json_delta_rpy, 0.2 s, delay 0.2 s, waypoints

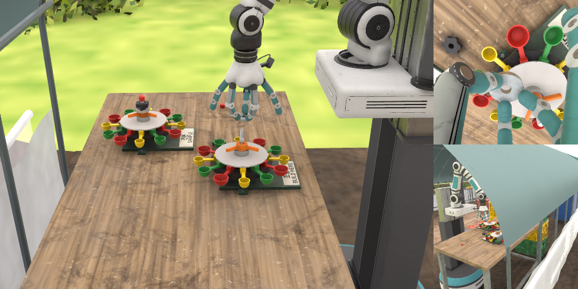R 382 88 151, 0 -1 -100, 17 98 -1, 27, tips 0 -19 144, 90 -29 145, 14 19 145, -15 18 145, -90 -29 145. Base. Camera 462 1385 722, 0 -89 -46, -100 1 -1

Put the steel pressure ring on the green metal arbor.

{"arm": {"position": {"x": 4.7, "y": 43.2, "z": 19.4}, "rotation": {"roll": 0.4, "pitch": 0.0, "yaw": 6.5}, "grip": 0.08, "thumb": {"thumb_x": 0.0, "thumb_y": 19.1, "thumb_z": -12.1}, "index": {"index_x": -0.4, "index_y": 0.3, "index_z": 0.1}, "middle": {"middle_x": -10.9, "middle_y": -15.9, "middle_z": -10.2}, "ring": {"ring_x": 13.5, "ring_y": -15.4, "ring_z": -11.2}, "little": {"little_x": 0.9, "little_y": 0.4, "little_z": 0.4}}, "base": {"forward": 0.0, "left": -0.2, "turn_left": 0.0}}
